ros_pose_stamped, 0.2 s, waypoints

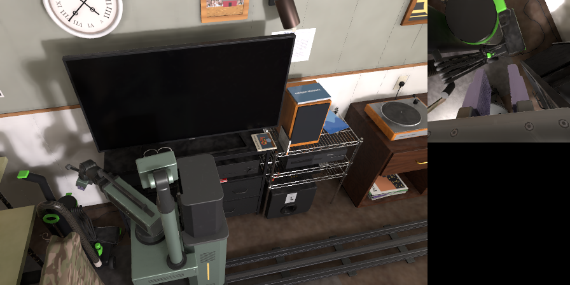R 414 -377 765, 41 -14 -90, -33 -94 0, 26. Base. Camera -87 775 2133, -14 -69 -71, -98 20 0
pose: {position: {x: 0.4141, y: -0.3774, z: 0.7646}, orientation: {x: 0.962, y: -0.163, z: 0.218, w: 0.035}}
gripper: {position: 0.0261}
base: {forward: 0.0000, left: 0.0000, turn_left: 0.000}

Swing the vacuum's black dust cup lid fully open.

pose: {position: {x: 0.4139, y: -0.3774, z: 0.7450}, orientation: {x: 0.960, y: -0.163, z: 0.223, w: 0.036}}
base: {forward: -0.0004, left: -0.0001, turn_left: 0.000}
